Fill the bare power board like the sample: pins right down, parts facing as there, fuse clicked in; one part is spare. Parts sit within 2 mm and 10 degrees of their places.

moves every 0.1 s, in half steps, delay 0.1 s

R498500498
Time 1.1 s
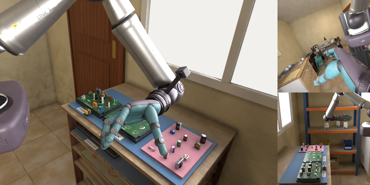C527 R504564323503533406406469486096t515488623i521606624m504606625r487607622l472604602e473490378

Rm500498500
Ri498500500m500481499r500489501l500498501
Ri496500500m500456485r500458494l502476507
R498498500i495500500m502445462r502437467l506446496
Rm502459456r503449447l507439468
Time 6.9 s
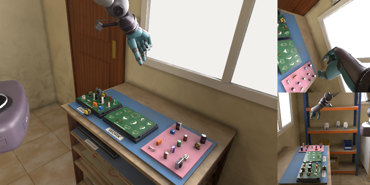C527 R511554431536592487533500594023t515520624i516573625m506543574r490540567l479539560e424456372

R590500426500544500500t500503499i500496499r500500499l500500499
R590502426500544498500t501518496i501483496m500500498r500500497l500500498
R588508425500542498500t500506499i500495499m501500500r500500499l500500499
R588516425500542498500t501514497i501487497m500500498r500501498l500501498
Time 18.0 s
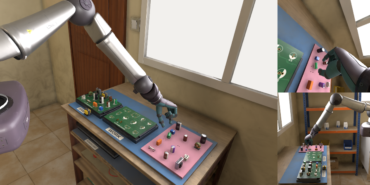C527 R542627430517595472585500553017t515524624i515569626m507544574r490540566l479539560e454511417

R515508489507550504500
R514508491508550502500
R512510490508548502500
R512512492508548502500
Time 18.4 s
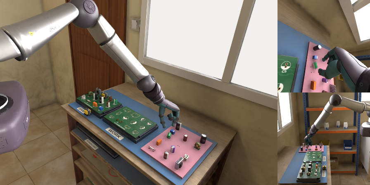C527 R544629429508596473596500528017t515524624i515569626m507544574r490540566l479539560e456514417

R510514492508548502500
R508514492508550500500
R506514493508550500500
R505514495509550498500
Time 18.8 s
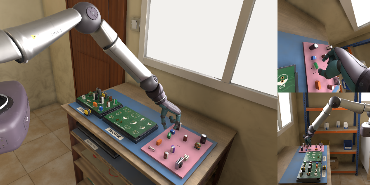C527 R545631428500597476600500501017t515524624i515569626m507544574r490540566l479539560e457519417

R503516497509550498500
R503520495509548498500
R501524496507544497500
R501522496506534499500
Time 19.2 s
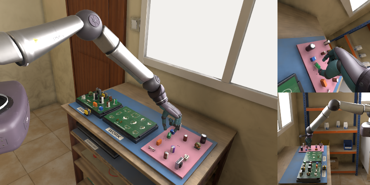C527 R546634428495598481596500474017t515524624i515569626m507544574r490540566l479539560e459525418

hold
hold
R498500498500502500500
R498498498
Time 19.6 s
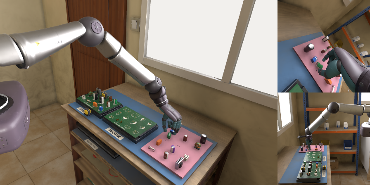C527 R546637428493598484593500462017t515524624i515569626m507544574r490540566l479539560e460528418

hold
R498500498
R498512498500496498500
R497524495500494498500
R497530495
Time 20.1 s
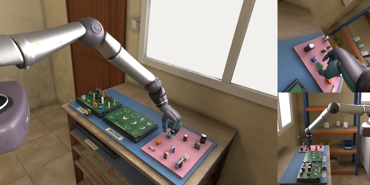C527 R546638428494598484593500464017t515524624i515569626m507544574r490540566l479539560e459529418

R497526495500496500500
R498516498
hold
hold
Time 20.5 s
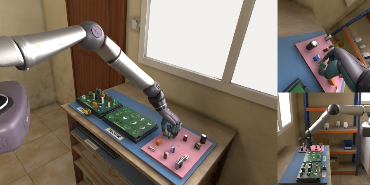C527 R546641428494598483594500465017t515524624i515569626m507544574r490540566l479539560e460531418

hold
Rt500506500i500493500
hold
Ri501492500
Rt500505500i501492499
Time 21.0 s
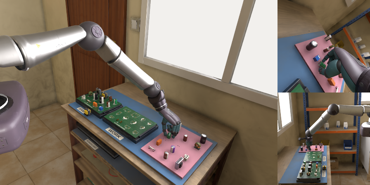C527 R546641428495598483594499465010t515529624i515565626m507544574r490540566l479539560e460531418

Rt500504500i501492499
Rt500504500i501492500
Ri501496499
Rt501507498i502492497m500500498r500501498l500500499
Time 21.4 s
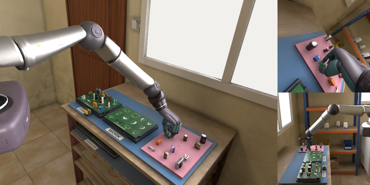C527 R546641428495598484594499465006t515531625i515560627m507544574r490540566l479539560e460531418

Rt501512496i502488495m500500497r500500497l501500497
Rm500500497r500500497
R498496498500498500500t502514496i502488496m500500497r500500497l501501497
R498484498t502513496m500500497r500500497l501500498
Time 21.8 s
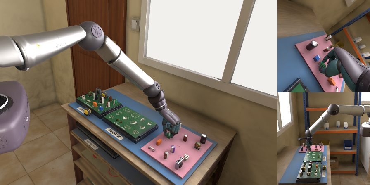C527 R546641428495598484594499466005t515532624i516559626m507544571r490540563l479539557e460531418

R497474495500488500500m500500497r500500497l500500498
R497470495500474500500t501511497i501490497m500500497r500500497l500500498
R496474491500460500500t501507498i500493498m500500497l500500498
R495480487500454500500i500494498m500500497r500501498l500501498
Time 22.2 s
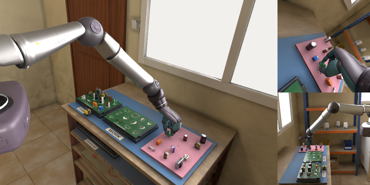C527 R545638428496598483597499476005t515532624i516560626m507544567r490540559l479540554e458526418

R494486482500452500500m500500499l500501499
R492492480500450500500r500502500l500501500
R493496478502450500500m500500501
R491500475500450500500
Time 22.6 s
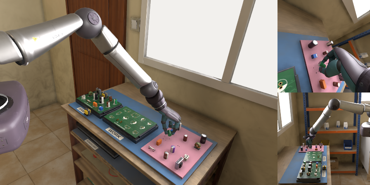C527 R545636425501598482600500503005t515532624i516560626m507544566r490542559l478541553e458520417

R492504480500452500500
R491512484500456500500
R494512489502466500500
R497510493502480500500
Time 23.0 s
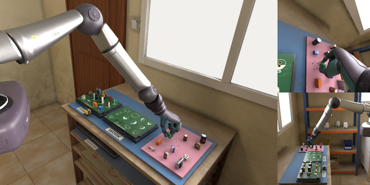C527 R544638423505598483596500528005t515532624i516560626m507544566r490542559l478541553e460518415

hold
R498500498
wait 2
R500502498
R500506498
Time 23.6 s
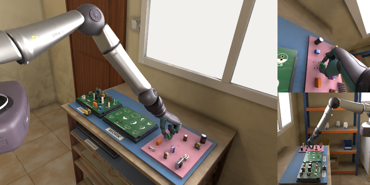C527 R544638422506598484595500531005t515532624i516560626m507544566r490542559l478541553e461518414

R500510498
R498510498
R498508498
R498508498
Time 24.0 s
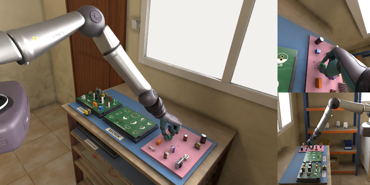C527 R544640422506598484595500531005t515532624i516560626m507544566r490542559l478541553e461519415

R498506498
R498506498
hold
hold
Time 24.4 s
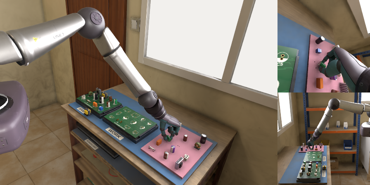C527 R544641422506598484595500531005t515532624i516560626m507544566r490542559l478541553e461521415

hold
R498498498t501505499i501495499
R498496498t500502500i500498500
Rt500499500i500501500
Rt500497500i500503500
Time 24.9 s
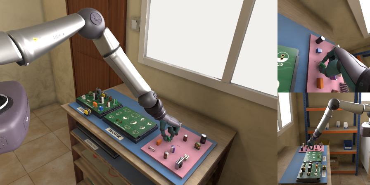C527 R544641422506598484595500531006t515531625i515561626m507544566r490542559l478541553e461520415

Rt500495499i500505499
Rt500492499i499509499m500499503r500499503l500500502
Rt500496500i499507500m500498504r500498503l500500503
Rm500498504r500498504l500498505
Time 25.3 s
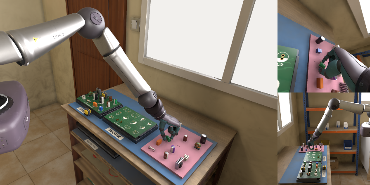C527 R544641422506598484595500531015t515525624i515567625m507543568r490541560l478541554e461520415

Rm500499503r500499503
Ri500499500l501499503
Rm499501502r500500502
R500496498
R500480498r500500502
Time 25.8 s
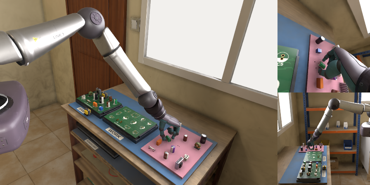C527 R544641422506598484595500531016t515524624i515569626m506542572r490540565l479539559e461520415

R500462498498500500500m500501502
R498452500489500495500
R498454500479498493500
R495462503468498489500
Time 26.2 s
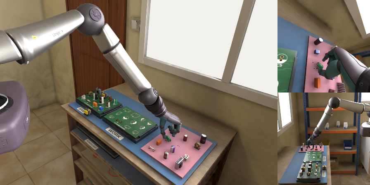C527 R544636422507598481595499531017t515524624i515569626m506543574r490540566l479539559e458516416

R495472505460498487500e450516540
R494484511454500486500
R493498513452500483500
R493510513452500483500
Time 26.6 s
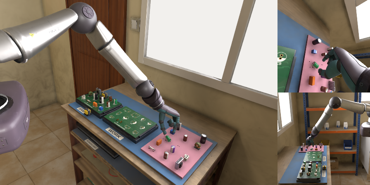C527 R543632423513591461595500532017t515524624i515569626m506543574r490540566l479539559e451520422

R494520509454498484500
R494528507458498485500
R495532503462498486500
R496526501
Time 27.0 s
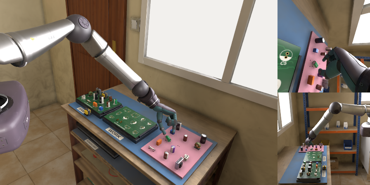C527 R543634424521577440594500533017t515524624i515569626m506543574r490540566l479539559e445532427

R498514500485500495500
hold
R499500496498500500500
hold
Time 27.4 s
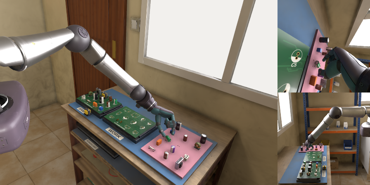C527 R543637424523570433594500533017t515524624i515569626m506543574r490540566l479539559e444537428

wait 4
R500498498
hold
hold
hold
R498514498502506500500
